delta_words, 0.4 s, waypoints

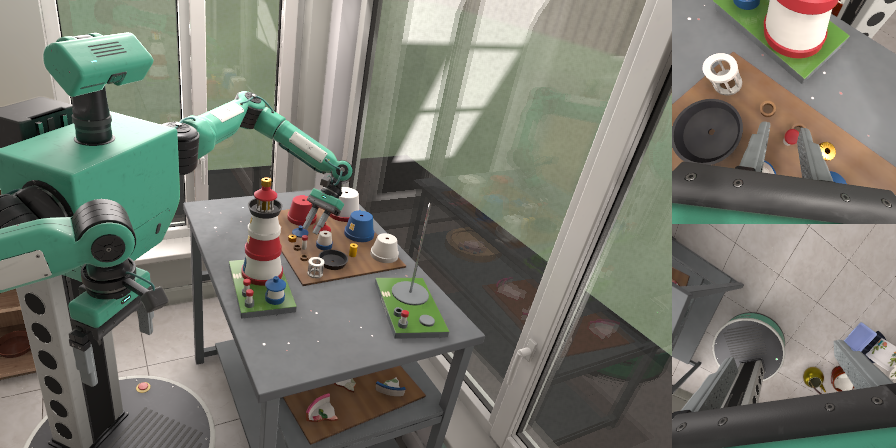R -266 588 585, 0 100 0, -37 0 -93, 110. L 12 853 1454, -40 76 -51, -79 0 61, 32. Base. Camera 945, 5 50 87, 99 -11 0

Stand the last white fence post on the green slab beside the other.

R right 0 L left 7 down 2 away 10 cw 2 B500500500
